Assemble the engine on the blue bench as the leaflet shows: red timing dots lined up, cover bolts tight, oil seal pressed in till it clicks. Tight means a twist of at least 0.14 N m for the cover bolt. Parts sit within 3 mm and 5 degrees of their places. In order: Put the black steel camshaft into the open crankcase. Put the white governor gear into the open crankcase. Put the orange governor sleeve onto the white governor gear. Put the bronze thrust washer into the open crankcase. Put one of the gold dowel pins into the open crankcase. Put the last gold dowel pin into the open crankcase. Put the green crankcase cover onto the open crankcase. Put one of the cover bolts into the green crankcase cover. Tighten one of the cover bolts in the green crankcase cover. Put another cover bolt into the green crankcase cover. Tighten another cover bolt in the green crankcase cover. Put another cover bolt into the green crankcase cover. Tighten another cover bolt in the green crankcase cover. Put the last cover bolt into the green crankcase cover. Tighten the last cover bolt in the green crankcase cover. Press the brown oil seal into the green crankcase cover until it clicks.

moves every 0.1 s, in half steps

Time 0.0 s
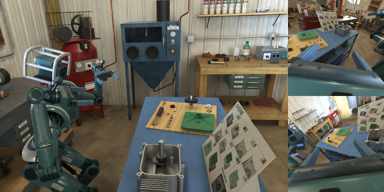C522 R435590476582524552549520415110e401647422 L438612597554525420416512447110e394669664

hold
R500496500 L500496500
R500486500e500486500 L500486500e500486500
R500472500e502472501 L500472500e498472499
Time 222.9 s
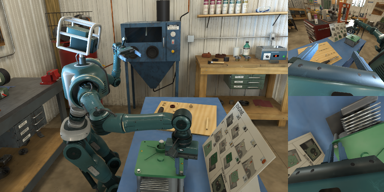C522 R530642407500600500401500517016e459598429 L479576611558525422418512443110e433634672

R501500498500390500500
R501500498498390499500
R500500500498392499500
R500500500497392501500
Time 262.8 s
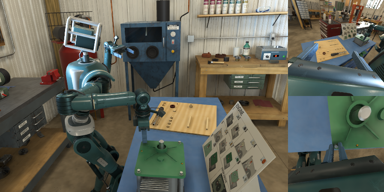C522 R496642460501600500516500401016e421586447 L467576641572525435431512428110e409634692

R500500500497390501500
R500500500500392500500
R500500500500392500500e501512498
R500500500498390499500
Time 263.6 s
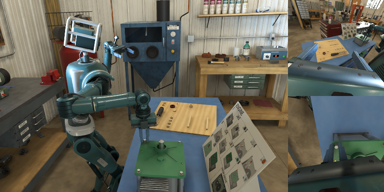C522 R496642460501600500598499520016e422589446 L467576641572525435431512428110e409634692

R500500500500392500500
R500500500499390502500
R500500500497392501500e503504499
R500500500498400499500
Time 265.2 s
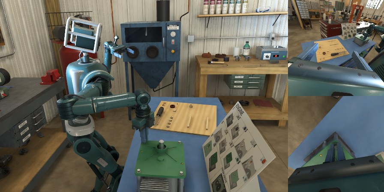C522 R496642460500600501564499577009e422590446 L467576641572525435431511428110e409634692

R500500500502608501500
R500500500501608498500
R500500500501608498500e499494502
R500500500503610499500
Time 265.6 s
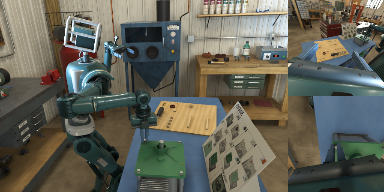C522 R496642460500600500600500507009e422589446 L467576641572525435431512428110e409634692

R500500500503610499500e497498501
R498500499502608501500
R498500499502608501500e497492501
R497500501502610501500
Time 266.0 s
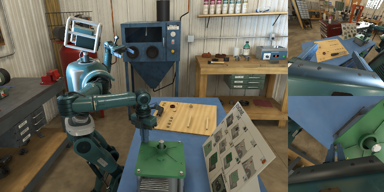C522 R496642460500600500574500433009e422587446 L467576642572525435431511428110e409634692

R497500501502610501500e497494501
R497500501502608501500
R497500501502608501500e497494501
R497500501502608501500
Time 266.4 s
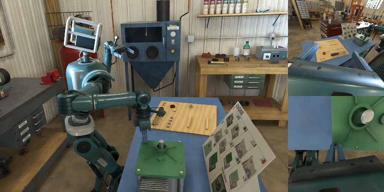C522 R496642460501600500503500400009e422586446 L467576641572525435431511428110e409634692

R497500501502608501500e502492501
R497500501503608499500
R496500502503610499500e496492502
R496500502502610501500
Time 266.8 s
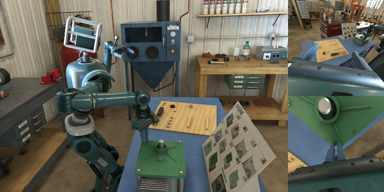C522 R496642460501600500430501429009e422584447 L467576641572525435431512428110e409634692

R498500503503608502500
R498500503503608502500e500494500
R498500503503608499500
R498500503503608499500
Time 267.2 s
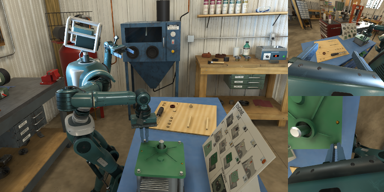C522 R496642460501600500400501501009e422582447 L467576641572525435431512428110e409634692

R498500503503610499500e501488503
R498500503504610501500
R499500502504600501510
R501500503502564501507
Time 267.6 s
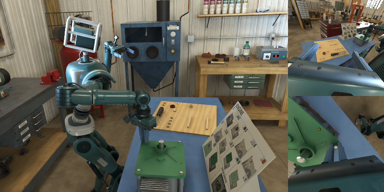C522 R496642460500600500427500569018e422578448 L467576641572525435431512428110e409634692

R501500503500524500500
hold
R498500499500492500500e498508499
R500500500500454500500e499514497
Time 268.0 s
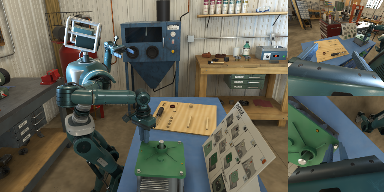C522 R496642460500600500426500567016e422578448 L467576641572525435431512428110e409634692

R500500500500414500500
R500500500498396499500
R500500500498392499500e499516497
R500500500497392501500
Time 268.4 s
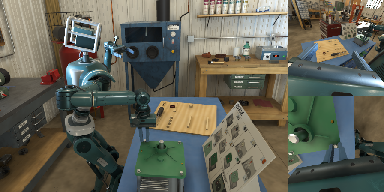C522 R496642461501600501400501498016e422581447 L467576642572525435431512428110e409634692

R501500498497392501500
R500500500497392501500e501510498
R500500500498390499500
R500500500500390500500e499516497
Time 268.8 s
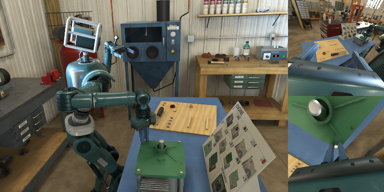C522 R496642460501600500432501426016e422583447 L467576641572525435431512428110e409634692

R500500500499392502500
R500500500497392501500
R500500500498390499500e498512499
R500500500498390499500
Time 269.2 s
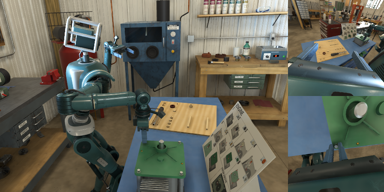C522 R496642460501600500506500400016e422585447 L467576642572525435431512428110e409634692

R500500500498392499500e503510499
R500500500497392501500
R500500500499390502500e499514497
R500500500499390502500
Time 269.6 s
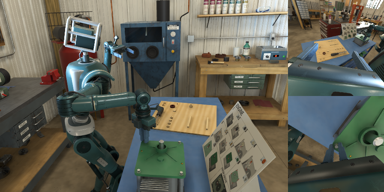C522 R496642460500600500577500436016e422587446 L467576642572525435431512428110e409634692

R500500500500392500500
R500500500498392499500e496508499
R500500500498392499500
R500500500497390501500e501512498
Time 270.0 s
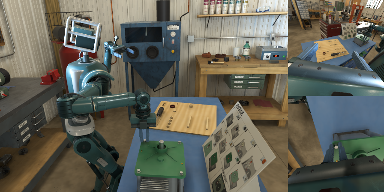C522 R496642460501600500599499510016e422589446 L467576641572525435431512428110e409634692

R500500500497392501500
R500500500500392500500
R498500499500392500500e500508500
R500500500497390501500
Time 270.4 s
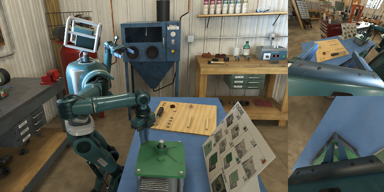C522 R496642460501600501562499579016e422590446 L467576641572525435431512428110e409634692

R500500500497398501500
R500500500500436500500
R500500500500476500500
hold
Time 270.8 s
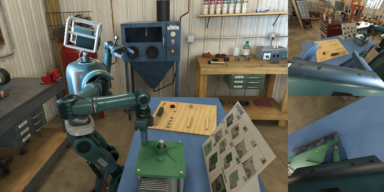C522 R496642460500600500527499596016e422591446 L467576641572525435431512428110e409634692

hold
R500500500500502500484
Re503508499
hold
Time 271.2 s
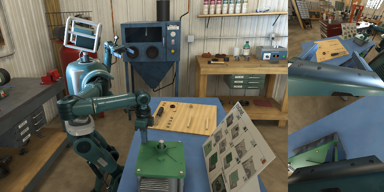C522 R496642460500600500527500596009e422591446 L467576641572525435431512428110e409634692

hold
R500500500500506500500
R500500500500544500500
R500500500501586498500
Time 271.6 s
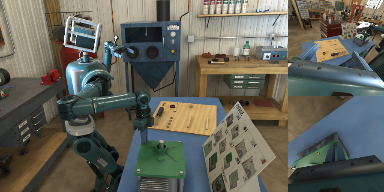C522 R496642460500600500548500588009e422591446 L467576641572525435431512428110e409634692

R500500500503606499500e502496501
R500500500503608499500
R500500500503608499500e497498501
R500500500502608501500
